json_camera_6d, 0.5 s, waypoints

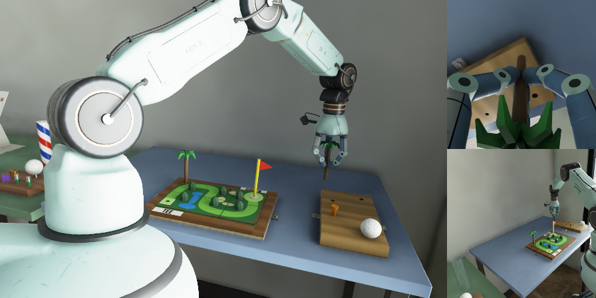R 308 41 908, -2 96 29, 97 -5 24, 5, tips 0 -11 145, 8 5 145, -10 6 144. Base. Camera 410, 4 -96 -29
{"arm": {"position": [0.308, 0.041, 0.908], "rotation": [-0.249, -0.284, 0.926, 0.968, -0.055, 0.244], "gripper": 0.005, "thumb": [0.000, -0.011, 0.145], "index": [0.008, 0.005, 0.145], "middle": [-0.010, 0.006, 0.144]}, "base": [0.000, 0.000, 0.000]}

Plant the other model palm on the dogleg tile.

{"arm": {"position": [0.185, 0.026, 0.930], "rotation": [-0.245, -0.268, 0.932, 0.969, -0.052, 0.240], "gripper": 0.025, "thumb": [0.000, 0.014, 0.128], "index": [-0.021, -0.013, 0.119], "middle": [0.020, -0.012, 0.118]}, "base": [0.000, 0.000, 0.000]}
